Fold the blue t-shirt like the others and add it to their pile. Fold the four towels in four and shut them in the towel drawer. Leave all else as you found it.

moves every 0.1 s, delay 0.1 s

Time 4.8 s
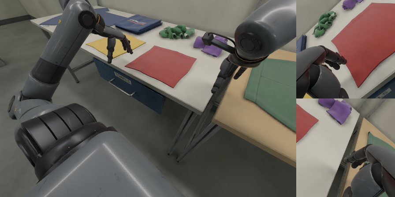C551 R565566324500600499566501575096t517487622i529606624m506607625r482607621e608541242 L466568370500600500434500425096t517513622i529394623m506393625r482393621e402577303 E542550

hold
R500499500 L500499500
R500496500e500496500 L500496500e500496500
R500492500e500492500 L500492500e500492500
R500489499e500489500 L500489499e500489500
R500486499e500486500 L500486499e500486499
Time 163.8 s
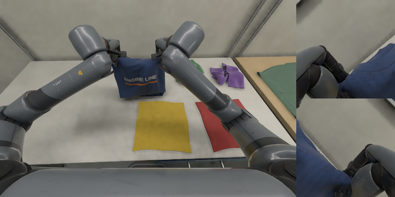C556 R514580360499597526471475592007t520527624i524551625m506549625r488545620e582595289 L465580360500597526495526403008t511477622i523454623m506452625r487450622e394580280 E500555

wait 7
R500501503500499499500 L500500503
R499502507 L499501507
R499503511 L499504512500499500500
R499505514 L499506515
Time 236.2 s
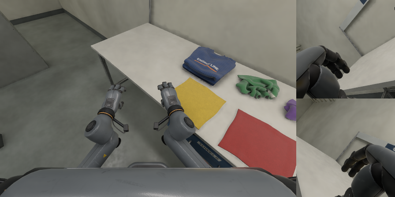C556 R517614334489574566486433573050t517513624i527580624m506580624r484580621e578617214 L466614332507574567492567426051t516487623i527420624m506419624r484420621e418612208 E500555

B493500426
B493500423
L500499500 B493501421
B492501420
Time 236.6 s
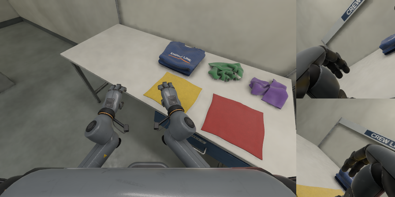C556 R517614334488574566486433573050t517513624i527580624m506580624r484580621e578617214 L466614332507574567492567426051t516487623i527420624m506419624r484420621e418612208 E500555

B492501421
B493501424
B493500428
B494500433
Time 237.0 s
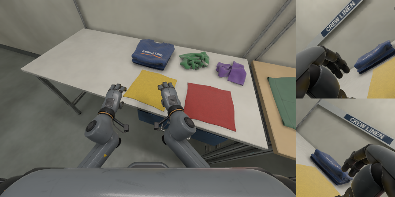C556 R517614334488574566486433573050t517513624i527580624m506580624r484580621e578617214 L466614333507574567492567426051t516487623i527420624m506419624r484420621e418612208 E500555

B495500440
B495500449
B496500458
B497500467
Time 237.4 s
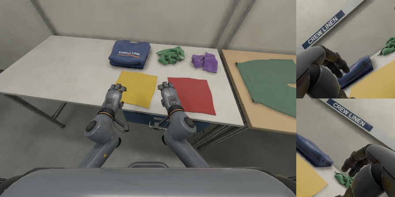C556 R517614334488574566486433573050t517513624i527580624m506580624r484580621e578617215 L466614332507574567492567426051t516487623i527420624m506419624r484420621e418612207 E500555

R499500500 L499500500 B498500476
B498500488
R498500501 L499500500
L499500499
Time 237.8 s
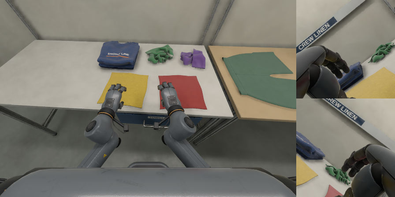C556 R517614334488574566486433573050t517513624i527580624m506580624r484580621e578617216 L466614332507574567492567426051t516487623i527420624m506419624r484420621e418612206 E500555

hold
hold
hold
R495500504498501500500 L495500505498500500500
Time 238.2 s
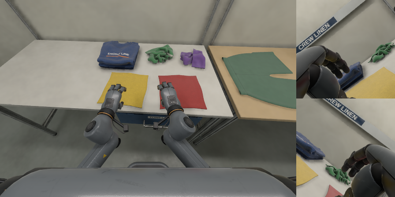C556 R517614334489574566486433573050t517513624i527580624m506580624r484580621e578617217 L465614332507574567492567426051t516487623i527420624m506419624r484420621e418612206 E500555

R490500509495503500500 L489500511495500501500
R483500514492504500500 L483500518492500501500
R479501518490505500500 L479501524490500501500
R476501521488506500500e470510543 L477502527488501502500
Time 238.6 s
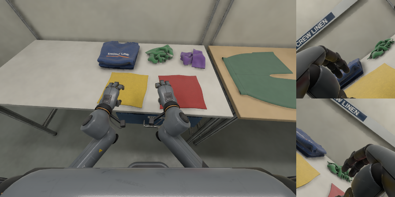C556 R511615339491580560490440579050t517513624i527580624m506580624r484580621e569621228 L460615338506580560491561421051t516487623i527420624m506419624r484420621e407610218 E500555

R474502522487506499500e476505553 L475502529487501503500
R474503522486506499500e482499557 L476503529487500502500
R477503523486507500500e484494557 L479504529486500502500
R478504523487507500500e485490554 L480504529486500502500
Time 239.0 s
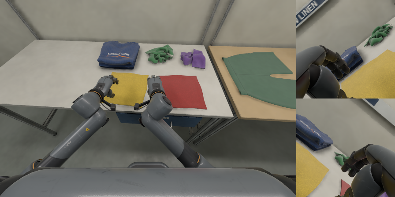C556 R501617348498590543497457590050t517513624i527580624m506580624r484580621e560621251 L450617350505590543489544411051t516487623i527420624m506419624r484420621e395604237 E500555

R478506522487506500500e486486551 L481505529487500502500
R479507522487505500500e487483547 L482507528487500502500
R482510522487504501500e489481543 L483509527487500502500
R483515522487504502500e492479538 L484514527488500501500
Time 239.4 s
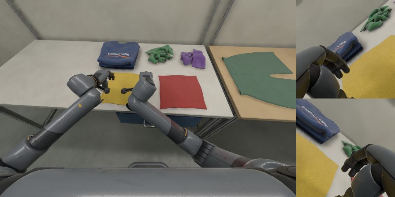C556 R492620357501597525505475597050t517513624i527580624m506580624r484580621e554614272 L442620361503597524487524404051t516487623i527420624m506419624r484420621e391596253 E500555

R483520521488504502500e493478534 L486519527489500501500
R485522520489503501500e495479530 L488522524490500502500
R488522518490502501500e497480526 L490522521491499502500
R492518514493502501500e499483521 L493519517493499501500
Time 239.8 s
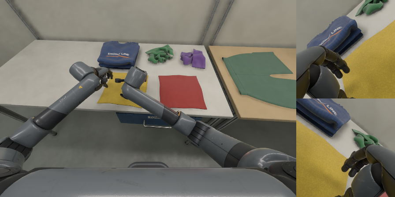C556 R485629366501600506512494599050t517513624i527580624m506580624r484580621e551605286 L437629372501600507486507401051t516487623i527420624m506419624r484420621e394594265 E500555

R495513510495501501500e500487515 L496513512495500501500
R498507505e501493507 L498506505
R500501501500500501500e501498502
R500499499 L500500499500500500500
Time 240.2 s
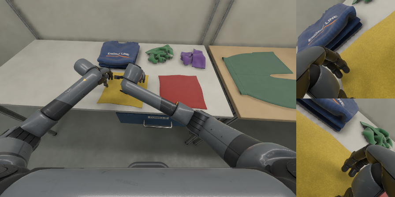C556 R483634369501600500513500599050t517513624i527580624m506580624r484580621e551601290 L435634376500600500486500401051t516487623i527420624m506419624r484420621e396593269 E500555

hold
hold
R500502500 L500502500
R500503500e504497504 L500503500
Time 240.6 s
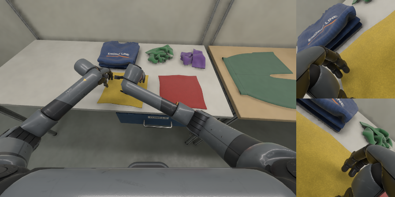C556 R483634369500600500513500599050t517513624i527580624m506580624r484580621e551601290 L435634376500600500486500401051t516487623i527420624m506419624r484420621e396593269 E500555

R500504499e506495505 L500504499
R501505499e505496504 L501505500
R501507499e503499501 L501507500
R500507500 L500507499
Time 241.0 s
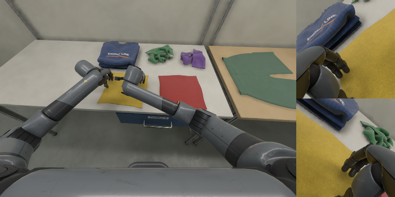C556 R484637369500600500513500599050t517513624i527580624m506580624r484580621e554600292 L435636376500600500486500401051t516487623i527420624m506419624r484420621e396594269 E500555

R500507499 L500507499
R500506499 L500506500
R501505499 L501505500
R500503500 L501503500
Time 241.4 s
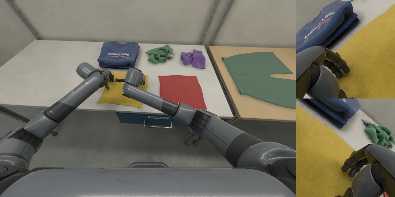C556 R484639369500600500513500599050t517513624i527580624m506580624r484580621e554601291 L435639376500600500486500401051t516487623i527420624m506419624r484420621e397595269 E500555

R500502500
L500500500
hold
hold
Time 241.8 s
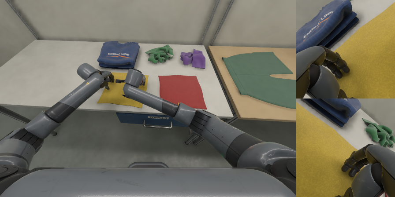C556 R484640369500600500513500599050t517513624i527580624m506580624r484580621e553601291 L435640376500600500486500401051t516487623i527420624m506419624r484420621e397595269 E500555

hold
hold
R501499500
L501499500
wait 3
R500501500 L500501500
R500502500 L500502500
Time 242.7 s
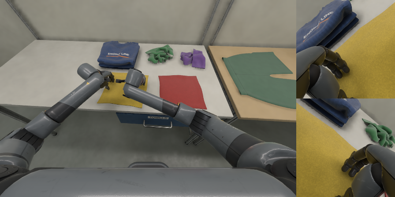C556 R484640369500600500513500599050t517513624i527580624m506580624r484580621e554601291 L436640376500600500486500401051t516487623i527420624m506419624r484420621e397595269 E500555

R500503500 L500503500
R500503500 L500503500
R500503499 L500503499
R500503499 L500504499
